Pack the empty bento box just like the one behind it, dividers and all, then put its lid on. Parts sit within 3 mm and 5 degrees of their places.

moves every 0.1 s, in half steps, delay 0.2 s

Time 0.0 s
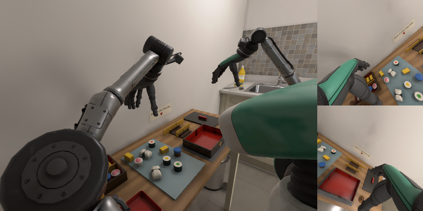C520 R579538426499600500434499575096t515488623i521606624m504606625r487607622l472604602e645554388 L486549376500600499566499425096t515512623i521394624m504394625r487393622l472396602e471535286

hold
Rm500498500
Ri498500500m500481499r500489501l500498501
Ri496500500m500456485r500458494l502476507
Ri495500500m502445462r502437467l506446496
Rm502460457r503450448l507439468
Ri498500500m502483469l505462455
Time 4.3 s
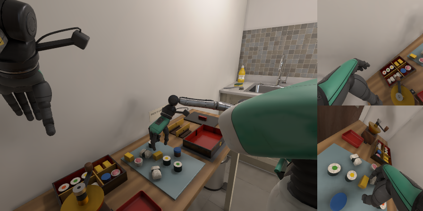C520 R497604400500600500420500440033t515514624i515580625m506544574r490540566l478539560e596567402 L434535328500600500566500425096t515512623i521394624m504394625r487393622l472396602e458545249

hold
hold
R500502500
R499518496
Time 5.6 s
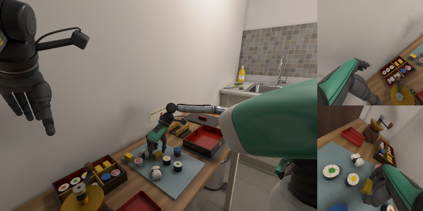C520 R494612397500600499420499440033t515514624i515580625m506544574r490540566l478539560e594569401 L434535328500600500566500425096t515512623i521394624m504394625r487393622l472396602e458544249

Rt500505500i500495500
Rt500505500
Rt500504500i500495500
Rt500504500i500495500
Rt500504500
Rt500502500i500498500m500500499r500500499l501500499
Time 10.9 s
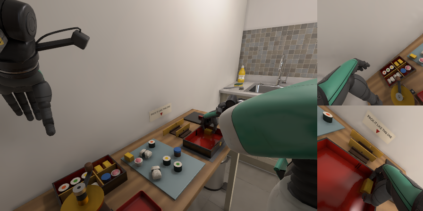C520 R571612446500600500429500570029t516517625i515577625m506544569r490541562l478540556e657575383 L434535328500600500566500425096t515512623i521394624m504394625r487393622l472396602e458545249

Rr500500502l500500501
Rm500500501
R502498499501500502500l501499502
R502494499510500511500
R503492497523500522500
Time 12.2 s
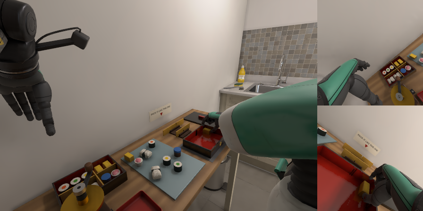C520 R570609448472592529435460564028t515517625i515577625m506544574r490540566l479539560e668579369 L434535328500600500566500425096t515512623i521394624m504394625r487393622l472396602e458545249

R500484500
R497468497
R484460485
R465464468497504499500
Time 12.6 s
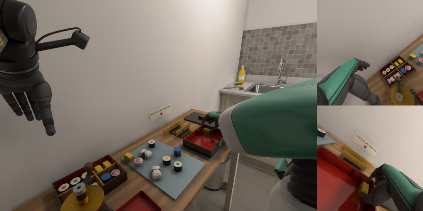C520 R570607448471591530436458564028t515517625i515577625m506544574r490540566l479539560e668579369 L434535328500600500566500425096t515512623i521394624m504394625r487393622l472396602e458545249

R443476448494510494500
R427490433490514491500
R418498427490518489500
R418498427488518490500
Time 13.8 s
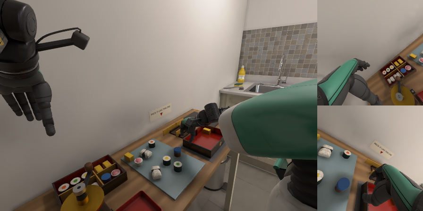C520 R529601410492599515454483587028t515517625i515577625m506544574r490540566l479539560e631567398 L434536328500600500566500425096t515512623i521394624m504394625r487393622l472396602e458545249

R420500427485518495500e375472501
R424504430485518495500e380478490
R436512440488514496500
R452518456493508498500
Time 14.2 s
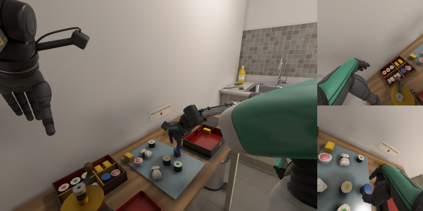C520 R515601397497600506463493593028t515517625i515577625m506544574r490540566l479539560e605561401 L434535328500600500566500425096t515512623i521394624m504394625r487393622l472396602e458544249

R475514477496504499500
hold
hold
hold
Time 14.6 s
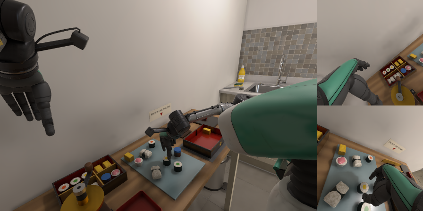C520 R504604387500600500471500596028t515517625i515577625m506544574r490540566l479539560e590560399 L433536328500600500566500425096t515512623i521394624m504394625r487393622l472396602e458545249

R500516500
R500534500502500499500
R502540499
R502532499
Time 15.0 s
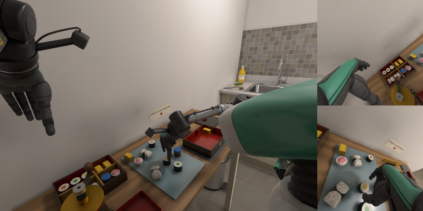C520 R505606387500600500470500596028t515517625i515577625m506544574r490540566l479539560e590561399 L434535328500600500566500425096t515512623i521394624m504394625r487393622l472396602e458545249

R501518502
R500508500
hold
hold
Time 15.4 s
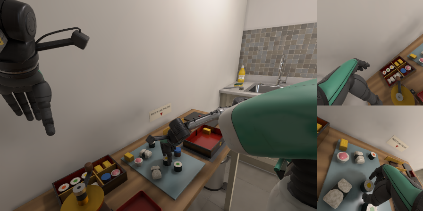C520 R505612387500600500470500596028t515517625i515577625m506544574r490540566l479539560e589564400 L434535328500600500566500425096t515512623i521394624m504394625r487393622l472396602e458545249

Rt500503500i500497500
Rt500505500i500495500
Rt500505500i500495500
Rt500505500i500495500
Rt500505500i500495500
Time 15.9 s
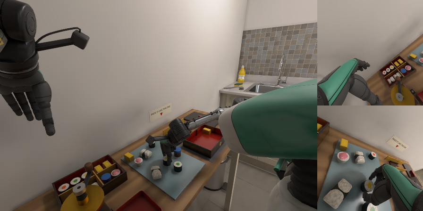C520 R505612387500600500471500596023t515520625i515573625m506544574r490540566l479539560e589564400 L434535328500600500566500425096t515512623i521394624m504394625r487393622l472396602e458545249

Rt500501500i500499500
Rt500504499i500496499m500500499r500500499l500500499
Rm500500497r500500497l500500497
R502494499t500505499i500495499
R503472501m500500497r500500497l500500498
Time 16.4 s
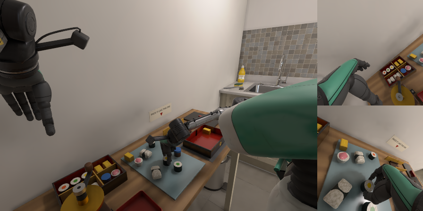C520 R505612387500600500471500596018t515524625i515570625m506544573r490540565l479539559e589564400 L434535328500600500566500425096t515512623i521394624m504394625r487393622l472396602e458545249

R506446506501498502500m500500498r499501498l500501498e512476498
R525432521500492500500m500500498e539474503
R545432537500484500500e571482508
R564454553500480500500e597494509
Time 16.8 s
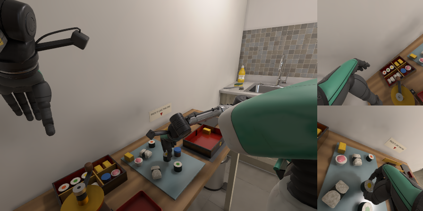C520 R505607388500600500470500595018t515524624i515570625m506544570r490540562l479540556e590562400 L433536328500600500566500425096t515512623i521394624m504394625r487393622l472396602e458545249

R574480564500478500500
R580494569498476501500
R580498569498476501500
R580498567500476500500
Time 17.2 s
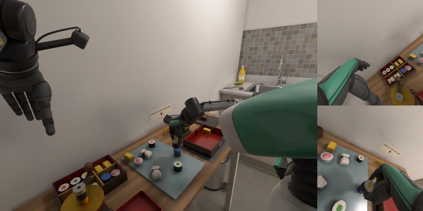C520 R519597399500600501456499590018t515524624i515570625m506544569r490541561l478540555e608560401 L434535328500600500566500425096t515512623i521394624m504394625r487393622l472396602e458544249

R580500567500476500500
R580500567500476500500
R580500569500476500500
R580500567500476500500
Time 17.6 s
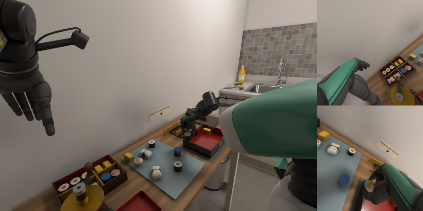C520 R535597413499600500442500581018t515524624i515570625m506544569r490541561l478540555e631567398 L434535328500600500566500425096t515512623i521394624m504394625r487393622l472396602e458544249

R577502566500478500500
R565508555500482500500
R549512542500488500500
R527508522
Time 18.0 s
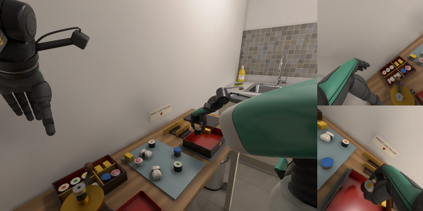C520 R551598427499600500429500571018t515524624i515570625m506544569r490541561l478540555e647571391 L434535328500600500566500425096t515512623i521394624m504394625r487393622l472396602e458544249

hold
hold
hold
hold
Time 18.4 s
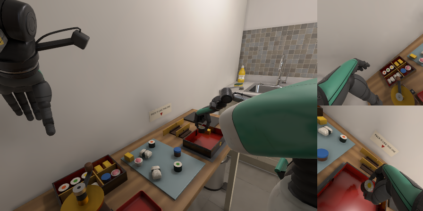C520 R556599431499600500427500568018t515524624i515570625m506544569r490541561l478540555e651573388 L434535328500600500566500425096t515512623i521394624m504394625r487393622l472396602e458544249

hold
R498530501
R498558501501500497500
R500568500
R500552500t500503500i500497500
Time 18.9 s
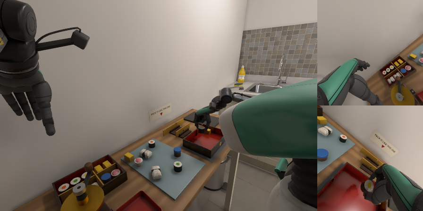C520 R555599431499600500427499568018t515524624i515570625m506544569r490541561l478540555e651573388 L434535328500600500566500425096t515512623i521394624m504394625r487393622l472396602e458544249

R502530499t500501500i500499500
Rt500499500i500501500
Rt500499500i500501500
Rt500498500i500502500
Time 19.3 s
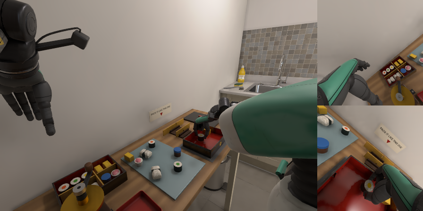C520 R555612431501600500427500568018t515524625i515570626m506544569r490541561l478540555e652575387 L434535328500600500566500425096t515512623i521394624m504394625r487393622l472396602e458544249

Rt500498500i500502500
hold
Rm500500503r500500502l500500502
Rm500500504r500499503
Rm500500504
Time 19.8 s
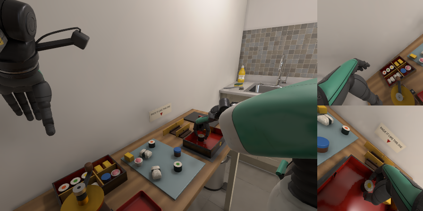C520 R555612431501600500427500568022t515521625i515573625m506544569r490541562l478540555e653575387 L434535328500600500566500425096t515512623i521394624m504394625r487393622l472396602e458544249

Rr500500502l500500501
Rm500500502r500500502l500500501
hold
R499498498501500502500
R499496496509500514500l501499501
R501494496520500525500
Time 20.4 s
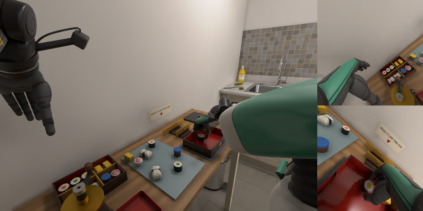C520 R555612431500600500427500568022t515521625i515573626m506543574r490540566l478540558e653575387 L434535328500600500566500425096t515512623i521394624m504394625r487393622l472396602e458544249

R501492496525500529500
R501490496528500530500e542510457
R499492498528500530500e538514459
R499494498527500528500e535512462
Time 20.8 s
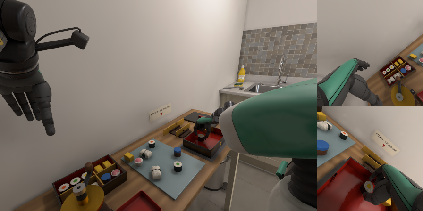C520 R555611431487598512428483567022t515521625i515573626m506543574r490540566l479539559e659575381 L434535328500600500566500425096t515512623i521394624m504394625r487393622l472396602e458544249

R500494500518500519500
R500494500
hold
hold
